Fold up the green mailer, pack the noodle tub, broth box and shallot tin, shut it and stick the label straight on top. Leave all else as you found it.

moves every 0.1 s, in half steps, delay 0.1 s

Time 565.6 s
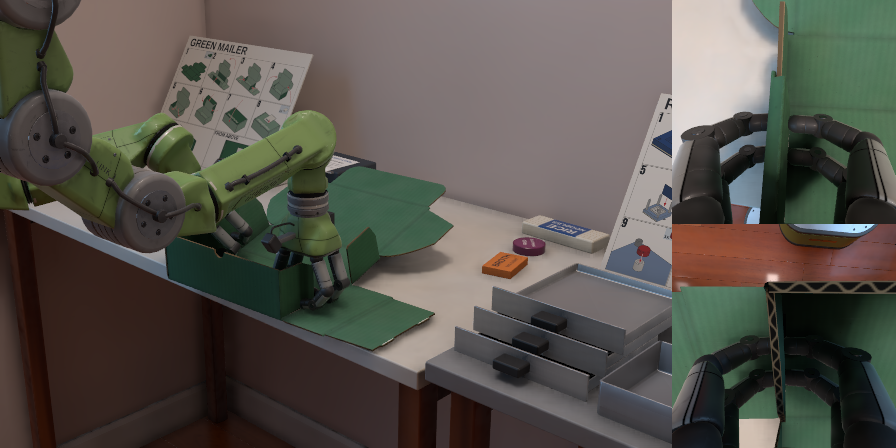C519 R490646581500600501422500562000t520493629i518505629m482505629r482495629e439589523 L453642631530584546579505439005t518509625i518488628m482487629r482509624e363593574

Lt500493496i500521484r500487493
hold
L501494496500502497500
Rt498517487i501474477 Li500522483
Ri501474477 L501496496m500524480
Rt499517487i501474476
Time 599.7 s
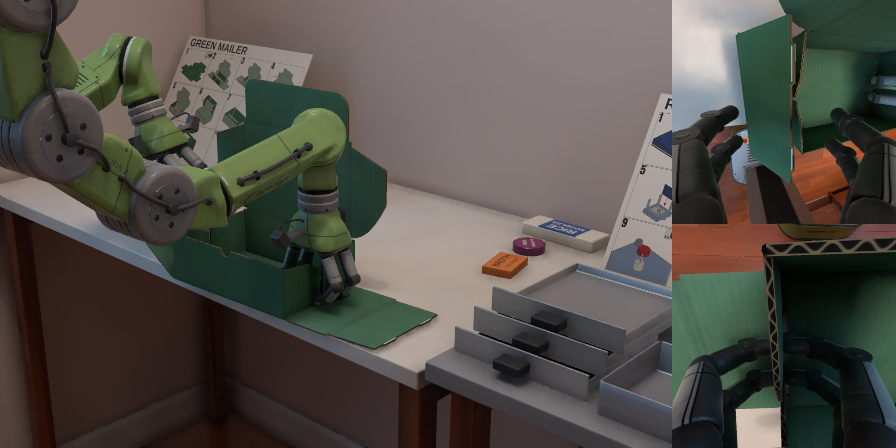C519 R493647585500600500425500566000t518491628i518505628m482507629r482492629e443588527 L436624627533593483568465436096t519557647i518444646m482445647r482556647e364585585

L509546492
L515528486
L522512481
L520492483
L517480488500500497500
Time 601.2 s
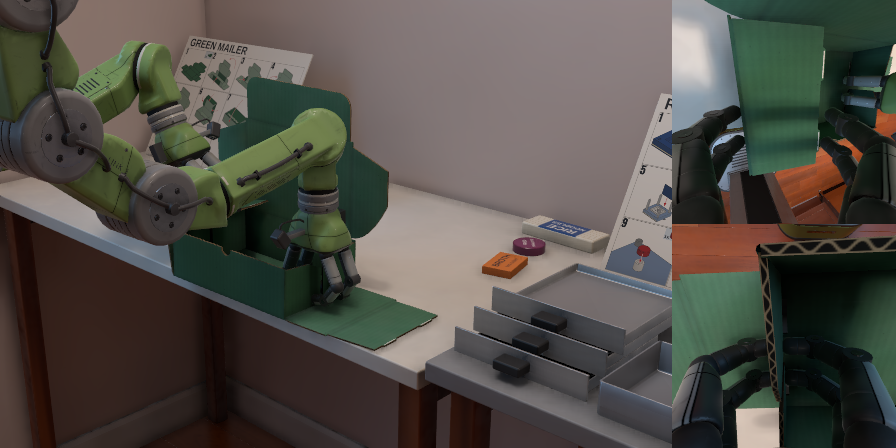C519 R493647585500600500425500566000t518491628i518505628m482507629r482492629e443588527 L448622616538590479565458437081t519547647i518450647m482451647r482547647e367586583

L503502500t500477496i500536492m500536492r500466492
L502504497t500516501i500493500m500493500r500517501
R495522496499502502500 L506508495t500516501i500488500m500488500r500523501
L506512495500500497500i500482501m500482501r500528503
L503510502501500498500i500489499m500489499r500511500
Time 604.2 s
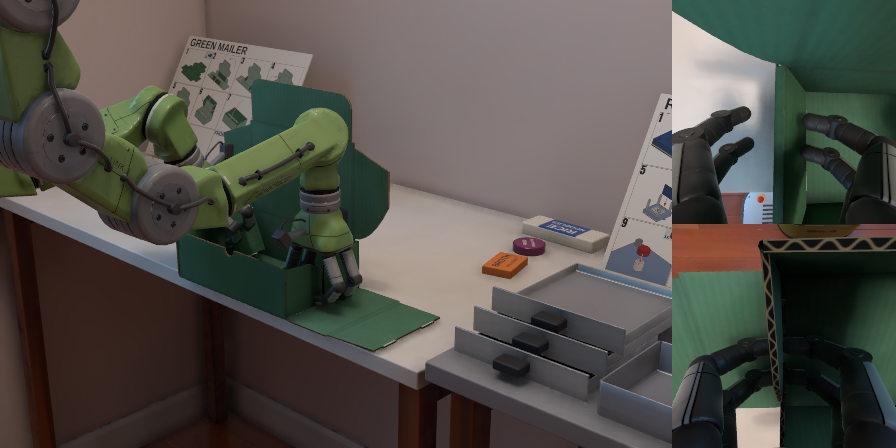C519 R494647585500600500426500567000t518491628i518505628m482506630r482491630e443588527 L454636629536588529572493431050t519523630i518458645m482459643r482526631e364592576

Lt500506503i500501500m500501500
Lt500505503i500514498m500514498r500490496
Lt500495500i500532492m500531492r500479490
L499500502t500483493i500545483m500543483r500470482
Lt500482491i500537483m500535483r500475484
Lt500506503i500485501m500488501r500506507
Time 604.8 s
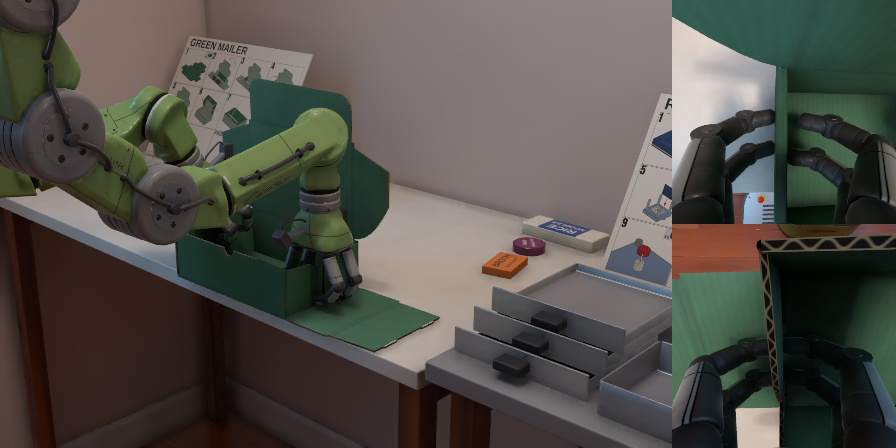C519 R494647585500600500426500567000t518491628i518505628m482506630r482491630e443588527 L454637630536588529573493432009t519513627i518488637m482488636r482509623e364592576

Lt500504504i500494492m500495494r500509509
Lt500510503i500488490m500489492r500517509
Li500495493m500495494r500516505
Lt500503500i500496499m500496499r500512502
Li500499502r500507501
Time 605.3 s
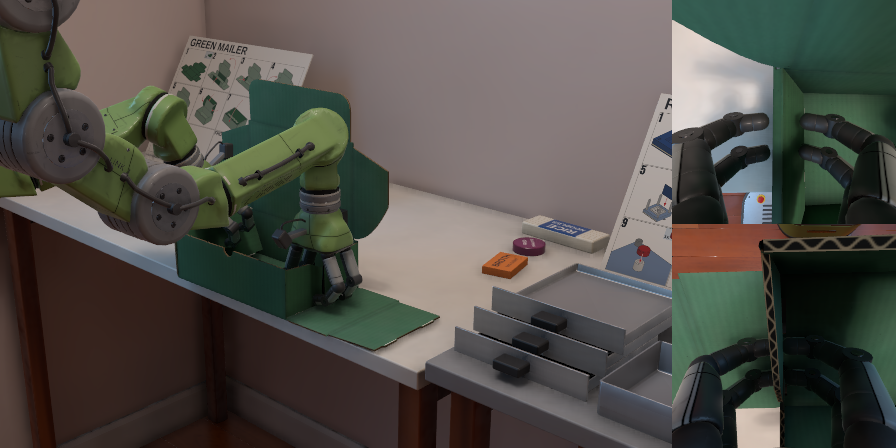C519 R494647585500600500426500567000t518491628i518505628m482506630r482491630e443588527 L454636629536588529572493431029t519523630i518477629m482478629r482527633e364592576

hold
Lm500500501r500500499
Lr500497498
Lr500495498
R491518496 L504504505504500501500t500496500i500504500m500504500r500505501
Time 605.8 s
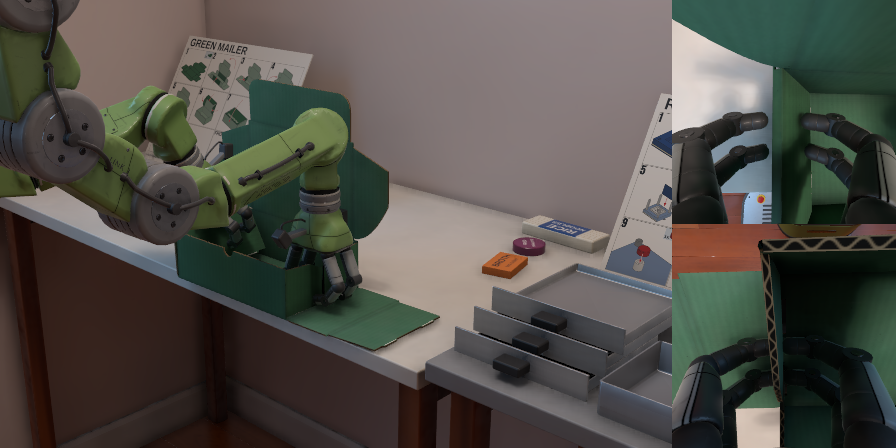C519 R494647585500600500426500567000t518491628i518505628m482506630r482491630e443588527 L454636629536588529572493431029t519522631i518477631m482477631r482530632e364592576

R491504496 L511514516513498500500i500505500m500505500r500505501
R491496496 L516522522518498499500i500505500m500505500
R495496496 L512524521518496499500t500503500i500505500m500505500
Rt500518486i500473477m500473477r500528477 L505518514514494501500i500501500m500505500
L499510504510494503500i500499500m500505500
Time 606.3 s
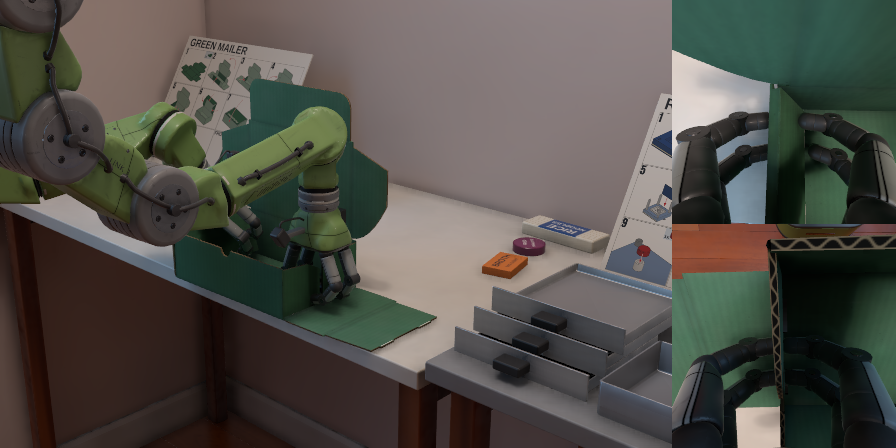C519 R493646585500600500426500567000t519492630i518506630m482506630r482491630e442588527 L457641635535584541574502433023t519523631i518483631m482484631r482534633e365594576

L500502500m500505500
Lt500493497i500510496m500508496r500489497
Lt500485492i500522487m500519487r500476490
L500498500t500479487i500529479m500527478r500466482
Lt500484490i500523483m500524481r500475486
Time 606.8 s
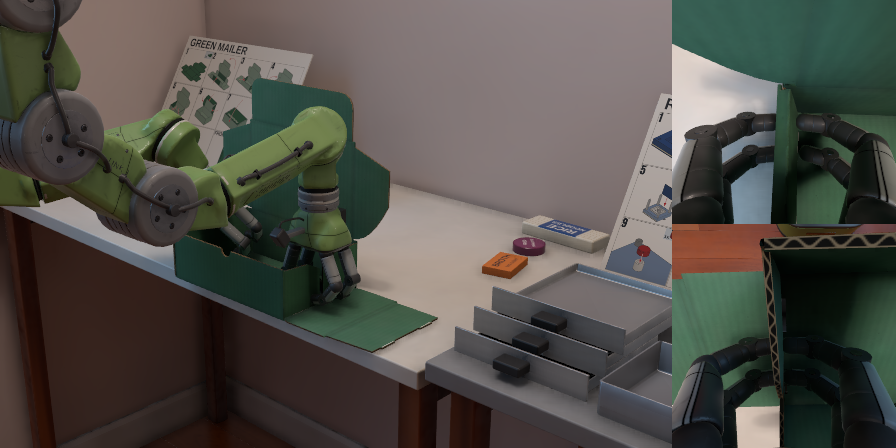C519 R493646584500600500426500567000t519491630i518505630m482506630r482491630e442588526 L457642635533584544575504434006t519514627i518492626m482493627r482514625e366594576

Rt500518485i500473475m500474477 Lt500484493i500523486m500524484
Lr500485491
Li500523485m500524482
Lt499484490i500523482m500524480r500484488
L501498496t499487492i500520485m500521484r500487491
L501502496t500490494i500515489m500516488r500492494
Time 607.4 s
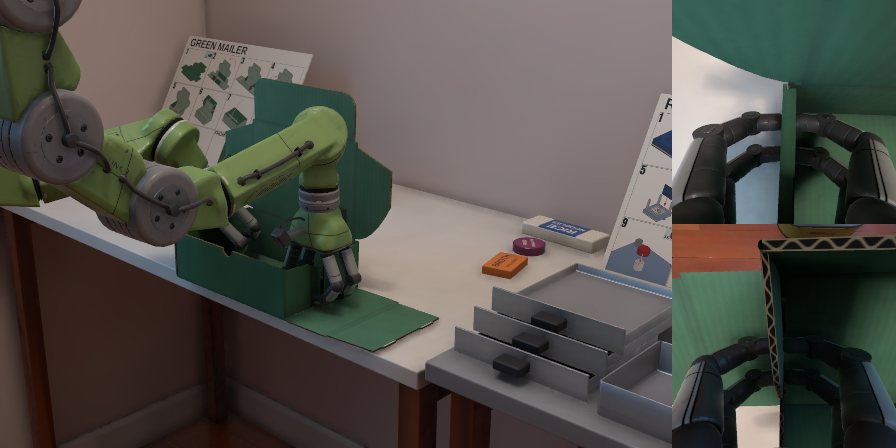C519 R494646584500600500426500567000t519491630i518505630m482506630r482491630e442588526 L457642635534583544575504434005t518514629i518493628m482493629r482514627e366594576

L501508496t501493496i500511493m500513492r500496496
L501512496t501495497i500509495m500510494r500499497
L500520497t500496498i500507496m500508495r500500498
L497526498t500497499i500505497m500507496r500501499
L497530498t500498500i500504499m500505498r500502501
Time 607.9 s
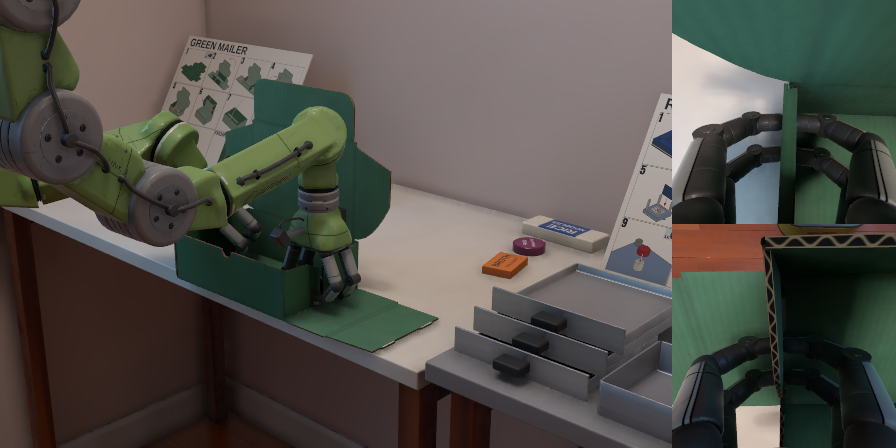C519 R493646584500600500426500567000t519491630i518505630m482506630r482491630e442588526 L457642636535583544575504434005t519514628i518494628m482494628r482515625e366594576

Rt499518484m500474478r500528477 L497534498t500497499i500504498m500506497r500503502
L496534499m500505497r500503502
L496532499i500504498
Lt500498499m500505498r500502501
hold
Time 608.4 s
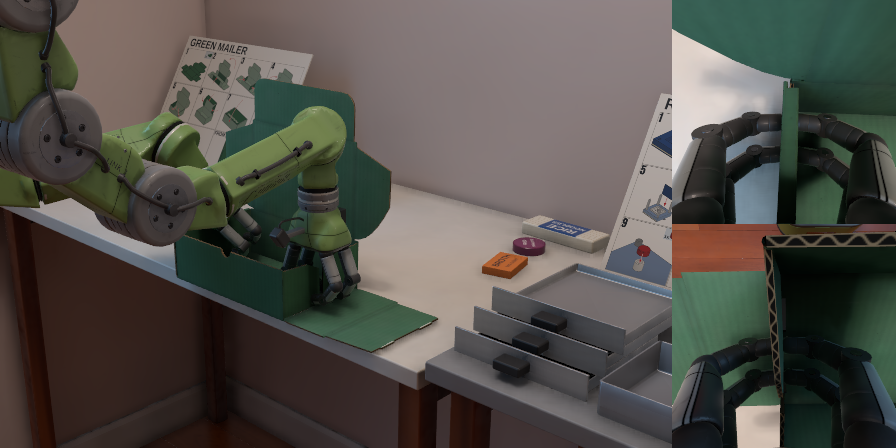C519 R493646584500600500426500567000t518491630i518505630m482506630r482491630e443588527 L457643635534584543575504434005t519515629i518493628m482493628r482519627e366594577

hold
R498496503 Lt500496498i500506497m500507496r500497499
R498492503i500473474m500474479 Lt500490495i500514491m500516490r500488494
R498490503 L496530499t500483490i500522483m500524481r500479487
R498490503t500514489i500478481m500479485r500522484 Lt500483489i500523482r500482489
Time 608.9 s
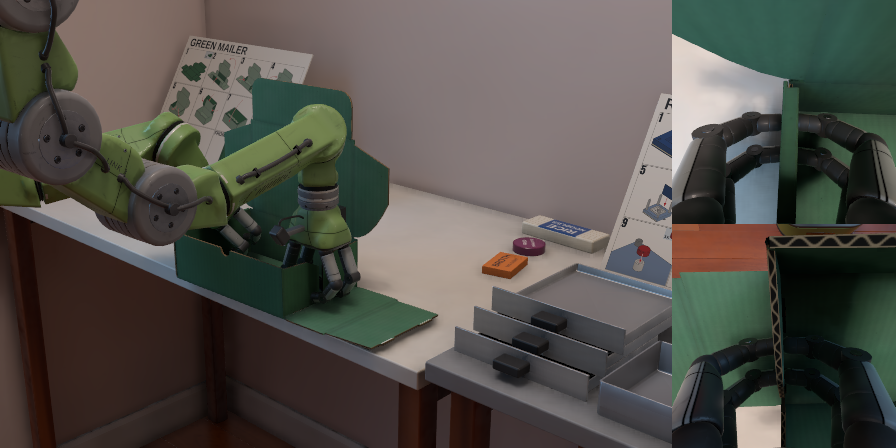C519 R493645584500600500426500567000t518492630i518505630m482506630r482491630e443587527 L457644636534584542575503434005t519514628i518493627m482494628r482515626e367594577

R499490502t500505497i500491495m500492496r500509496
R500492500t500499500i500500501m500501500r500501500
R503492500t500498500i500501500r500499500
R504484498t500498499i500502499m500502499r500498499
R504454498500502500500t500498499i500502499m500502499r500497499
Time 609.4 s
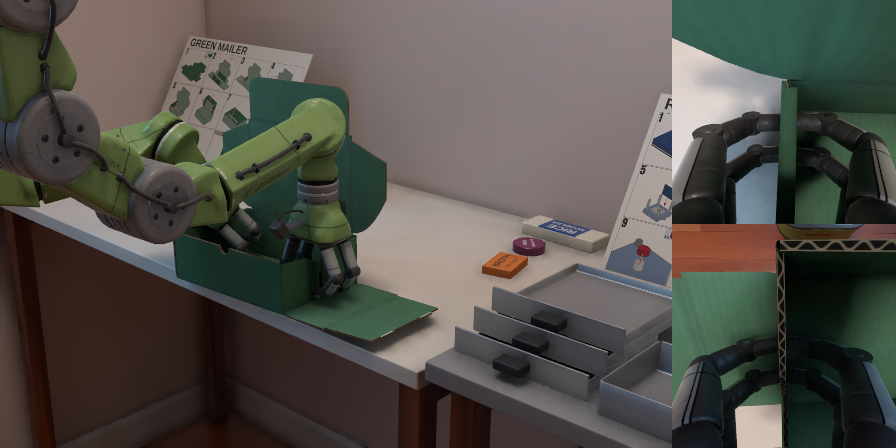C519 R493643584500600500426500567001t518489630i518507631m482507631r482490631e443587527 L457644636534584541574503433005t520515629i518493627m482494628r482515626e366594577

R505424496500504500500t500495499i500508499m500507499r500494499 L496528499
R502408494t500489501i500513500m500513500r500489500 L497514498
R500412490499500502500t500490502i500514501m500513501 L498502499
R506442482499488502500t500494501 L500500497507496500500
R514474475499478502500r500497500 L498500499509496502500
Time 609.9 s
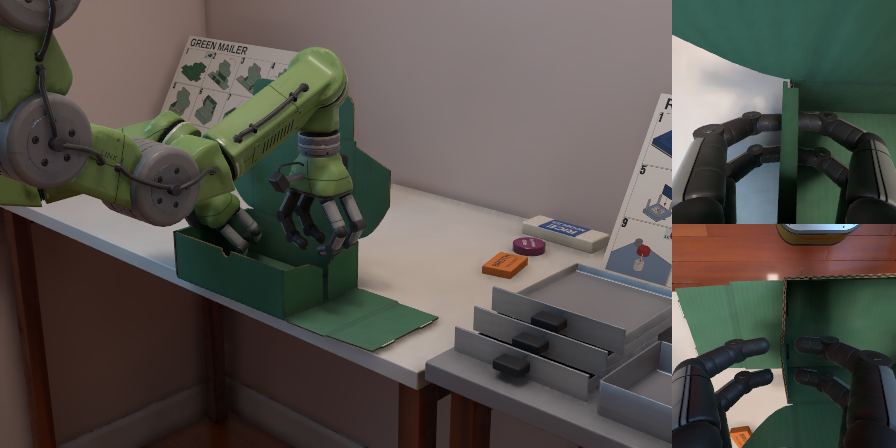C519 R494623582500600501426500567025t518479631i518520630m482520631r482480630e444582527 L457644636533585542575504434005t520515629i518494628m482494628r482516626e367593577

R512492471497472500500m500502500 L485500506
R505496474498470499500 L470500517
R487502470500470500500 L454502528
R470510463500472500500 L445502533503500500500
R460518457500474500500 L437502537
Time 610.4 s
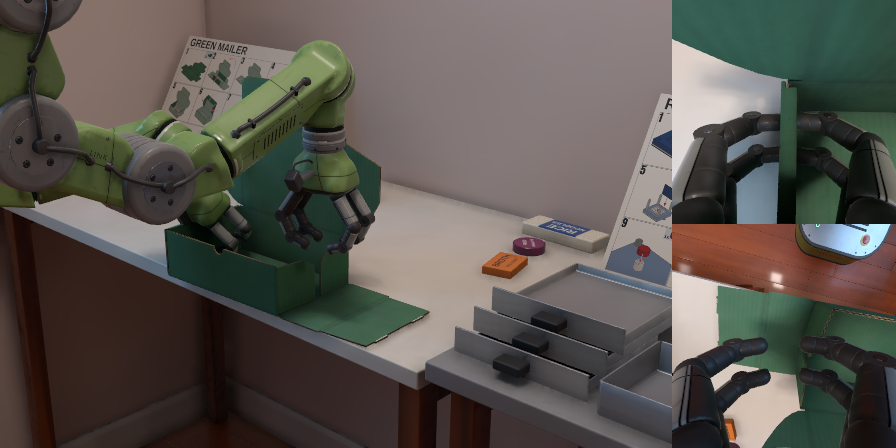C519 R495622575500600500411500546029t518478631i518522631m482522631r482478630e443579523 L451643640531584545576507435005t520515629i518494628m482495629r482516627e364594576

R455524456500474500500 L433502539
R457530458497474500500 L436502539
R460534457497474500500 L441502538
R462538457500476500500 L450502533
R468540456500480500500 L459502524503502500500
